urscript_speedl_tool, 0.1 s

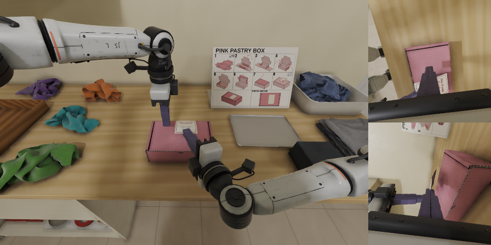R 11 369 339, -34 20 92, 0 98 -21, 0. L -62 367 390, 0 100 0, 1 0 100, 0. Base. Camera 505, 0 69 73, 100 0 0

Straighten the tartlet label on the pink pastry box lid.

speedl(in_tool([0.005, 0.056, 0.006, 0.00, 0.00, 0.00]), a=5) # right
rq_move(254) # right
speedl(in_tool([-0.131, 0.001, -0.003, 0.00, 0.00, 0.00]), a=5) # left
rq_move(255) # left
set_base([0.000, 0.000, 0.00])
